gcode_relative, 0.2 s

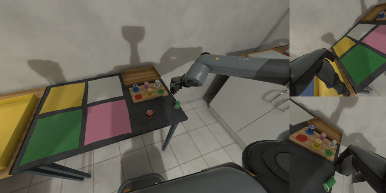R 521 -275 104, 0 0 -100, 100 -7 0, 0, tips 17 43 123, 24 53 125, 6 50 124, -13 40 64. L 342 501 231, 0 0 -100, -100 0 0, 96, tips 17 13 122, 29 -106 123, 6 -107 125, -18 -107 121. Base. Head -12 48. Camera 128 -16 553, 65 -14 -74, -21 -98 0

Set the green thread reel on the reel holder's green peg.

T1 G91 G1 X-1.4 Y-0.9 Z-1.9 A1.0 B-2.0 C-4.5 S34.5
T1 M100 (thumb) -1.1 -32.7 2.9
T1 M100 (index) 2.0 24.3 2.0
T1 M100 (middle) 0.0 26.2 1.6
T1 M100 (ring) -0.1 0.0 3.1
